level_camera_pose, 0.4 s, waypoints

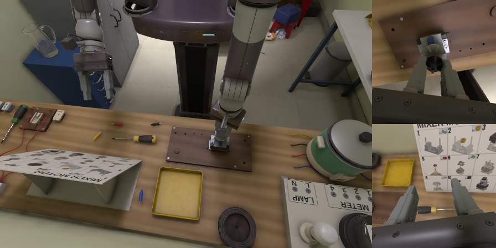R -286 438 359, 4 64 -77, -100 0 -4, 58. L 109 576 308, 0 100 0, -85 0 52, 28. Base. Camera 738, -3 87 50, 100 4 0
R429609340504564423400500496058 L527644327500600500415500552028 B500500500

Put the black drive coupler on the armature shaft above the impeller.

L527644327500600500421500561000
